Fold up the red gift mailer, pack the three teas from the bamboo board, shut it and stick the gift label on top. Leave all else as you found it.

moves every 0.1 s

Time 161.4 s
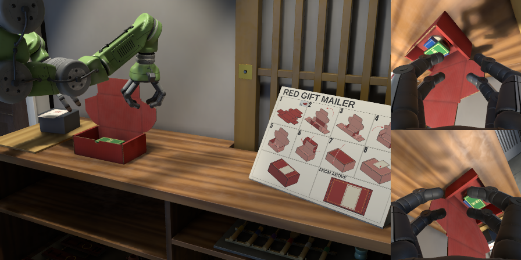C518 R457595608489599508410493457032t518476630i518523630m482524631r482477630e416558549 L388602645552585497474520594042t519533647i518474646m482475646r482527646e316573586

R502491518501481499500 L479493521505521485500t500499500i500504500m500504500r500496500
R505495521502481499500e511490518 L489496523505521485500t500496499i500511498m500511498r500489498
R507498524502481500500e512487519 L501499525505521485500t500496500i500501500m500501500r500499500
R509500526501481500500e514489523 L510501526505521485500t500493499i500505499m500505499r500495499e504498521
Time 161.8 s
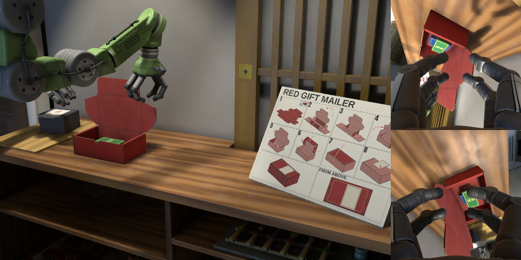C518 R459593617487599506426494433032t518476630i518523630m482524631r482477630e420553556 L384600655567572483509514599029t519526646i518481646m482481646r482519646e316573595

R510502528501482499500 L515503526505521484500t500498500i500495501m500495501r500505501
R510501526502483499500e513491523 L517503525504520486500
R506501516502489499500e508491513 L511501516503512491500t500501501
Re502496503 L504500504
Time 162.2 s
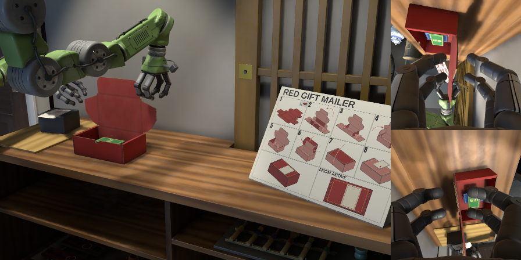C518 R463594628486599503444495417032t518476630i518523630m482524631r482477630e426549565 L390601665574559468537505593031t519524646i518477646m482477646r482523646e320570611

Le501504502
L499498496
R499499498
hold
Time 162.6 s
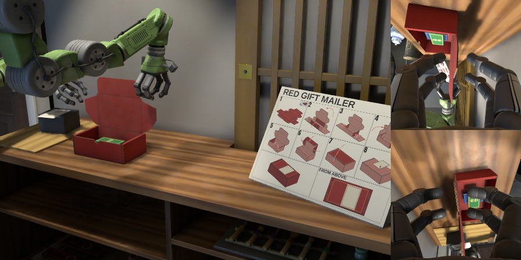C518 R463593627487599504444496417032t518476630i518523630m482524631r482477630e425549565 L390601664574559468537504593031t519524647i518476647m482477646r482524646e320570611

hold
R500500501 L501500501
R500500501 L501500500
hold
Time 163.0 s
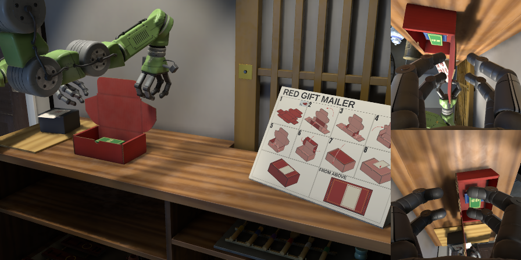C518 R463594628487599504444496417032t518476630i518523630m482524631r482477630e426549565 L391601665574559468537504593031t519524647i518476647m482477646r482524646e320570611

hold
R499499498
hold
R499502499501499500500t500503500i500498500m500497500r500502500 L499500497501498500500t500497500i500503500m500502500r500497500
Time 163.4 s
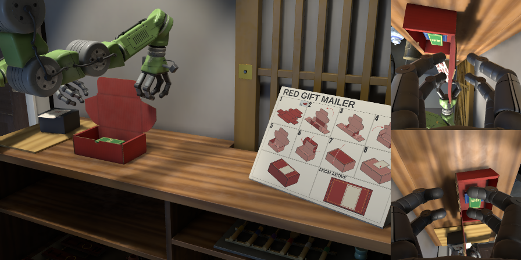C518 R463594628487599504444496417032t518476630i518523630m482524631r482477630e426549565 L391601665574559468537504593031t519524647i518476647m482477646r482524646e320570611

R497511500502497499500t500504499i500496499m500496499r500504499 L497502490504491498500t500495498i500506498m500506498r500494498
R495519500503496498500t500501500i500500501m500499500r500500501 L498505484505486497500t500499500i500501500m500501500r500499500
R494520499504496498500t500504500i500496500m500495500r500504500 L507510485504490498500t500496499i500504499m500504499r500496499
R495518499503497498500i500496501r500504501 L516513490t500492498i500511497m500511497r500489497
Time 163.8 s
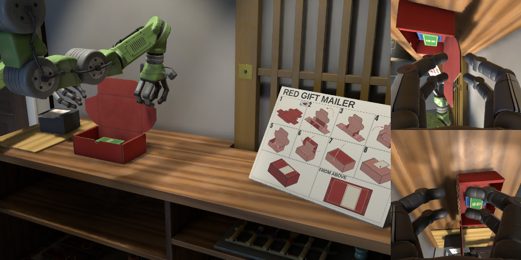C518 R462601629489599508448501414027t518479630i518521630m482521630r482479631e424556563 L392604661579559483523498597025t519521646i518480646m482480646r482520646e317577599

R497517501502498499500i500495500m500495500r500505500 L519514495t500498501i500501501m500501501r500499501
R498516503t500503500i500496500m500496500r500504500 L517513498t500498501i500502501m500502501r500504501
R498515501t500503500r500503500 L515511497t500498500i500503500m500503500r500497500
R498511500t500503500i500495500m500495500r500505500 L511508496t500490496i500514495m500514495r500485495
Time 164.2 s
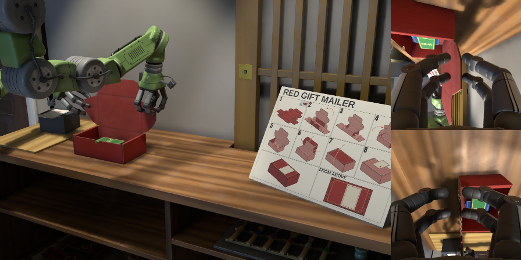C518 R461608630489599509450502413017t518483630i518516630m482516630r482484631e423560563 L400610660579559483523498597015t519516646i518485646m482485646r482518646e319578599

Rt500503500i500495500m500495500r500505500 L505503496t500498501i500501501m500501501r500499501
Rt500504500i500495500m500501500r500505500 Lt500503501i500500502m500500502r500500502
R499499499i500495500m500502500r500505500 Lt500505502i500499503m500494503r500501503
Rt500504500i500495500r500505500 Li500503501m500496501
